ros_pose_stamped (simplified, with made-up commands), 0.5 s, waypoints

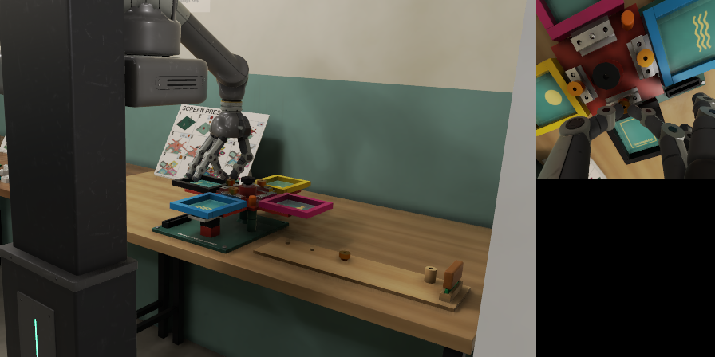R 532 174 938, 0 0 -100, -91 42 0, 5, tips 0 -15 175, 30 112 167, 0 13 177, -30 107 170. Base. Camera -595 -774 1267, 79 57 -22, 59 -80 5
pose: {position: {x: 0.5323, y: 0.1742, z: 0.9385}, orientation: {x: 0.536, y: -0.844, z: 0.002, w: 0.001}}
gripper: {position: 0.0052}
thumb: {thumb_x: 0.0000, thumb_y: -0.0152, thumb_z: 0.1746}
index: {index_x: 0.0303, index_y: 0.1117, index_z: 0.1673}
middle: {middle_x: 0.0000, middle_y: 0.0133, middle_z: 0.1767}
ring: {ring_x: -0.0303, ring_y: 0.1067, ring_z: 0.1704}
base: {forward: 0.0000, left: 0.0000, turn_left: 0.000}

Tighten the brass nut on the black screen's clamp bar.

pose: {position: {x: 0.5330, y: 0.1744, z: 0.9371}, orientation: {x: 0.515, y: -0.857, z: 0.001, w: 0.001}}
gripper: {position: 0.0279}
thumb: {thumb_x: 0.0000, thumb_y: -0.0282, thumb_z: 0.1764}
index: {index_x: 0.0303, index_y: 0.1245, index_z: 0.1564}
middle: {middle_x: 0.0000, middle_y: 0.0231, middle_z: 0.1779}
ring: {ring_x: -0.0303, ring_y: 0.1252, ring_z: 0.1562}
